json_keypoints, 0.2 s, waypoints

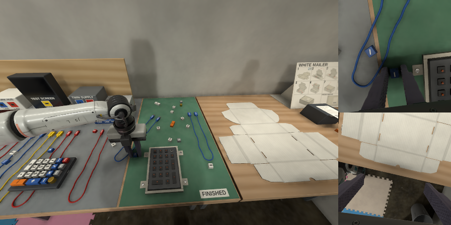R 257 -561 271, 0 0 -100, 0 -100 0, 128. L 449 98 12, 0 0 -100, -6 -100 0, 27. Base. Head -8 39. Camera 154 -12 474, 77 -11 -63, -14 -99 0
{"right": {"points": [257.0, -561.3, 391.4, 257.1, -487.3, 271.5, 257.2, -635.3, 271.4]}, "left": {"points": [448.9, 97.6, 132.0, 447.8, 74.1, 12.0, 450.6, 121.1, 12.0]}, "base": [0.0, 0.0, 0.000], "head": [-0.145, 0.683]}

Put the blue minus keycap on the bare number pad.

{"right": {"points": [257.3, -561.2, 391.3, 257.3, -487.2, 271.3, 257.4, -635.2, 271.3]}, "left": {"points": [448.9, 97.5, 131.0, 448.6, 87.6, 11.0, 449.8, 107.7, 11.0]}}
